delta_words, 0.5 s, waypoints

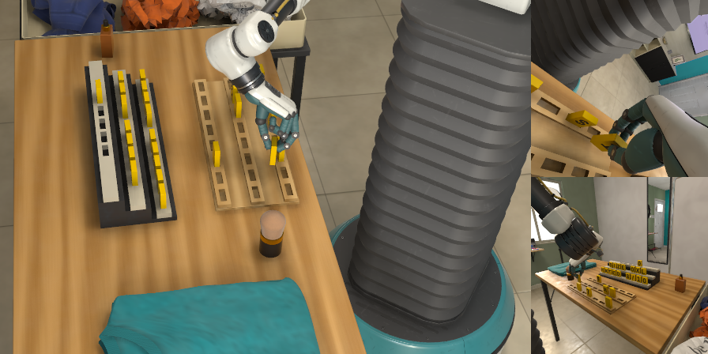R 93 1231 1316, -2 94 -35, 100 1 -3, 6, tips 15 36 124, 24 57 126, 6 58 125, -9 40 59, -21 40 53. Base. Camera 1322, 4 71 70, 100 -6 0

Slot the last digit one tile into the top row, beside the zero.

R left 108 up 38 away 26 cw 50 close 6t502513496i498492497m500495498r499503497l500502497 B500500500
